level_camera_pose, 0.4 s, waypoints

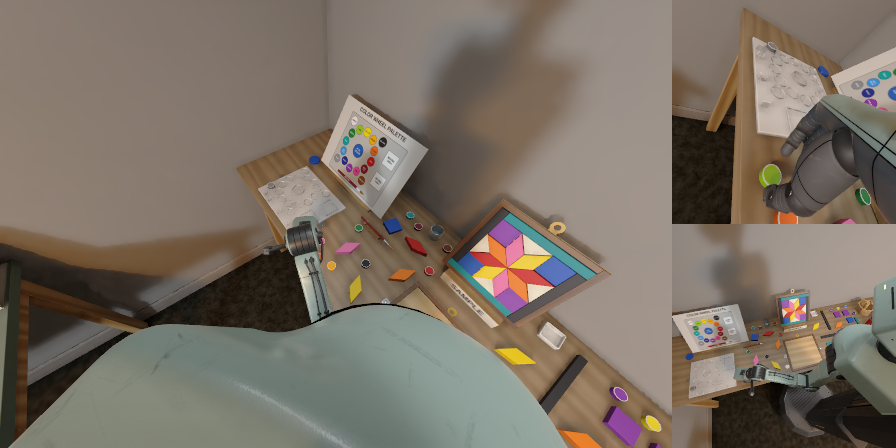R -110 722 415, 0 100 0, -9 0 100, 27, tips 19 24 149, 20 88 150, 8 52 89, -13 48 80. Base. Camera 765, 0 82 57, 100 0 0
R473680354500600500491500600027t500500500i500500500m500500500r500500500 B500500500

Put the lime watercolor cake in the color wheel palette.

R473686354500600500491500600019t500507500i500493500r499500500
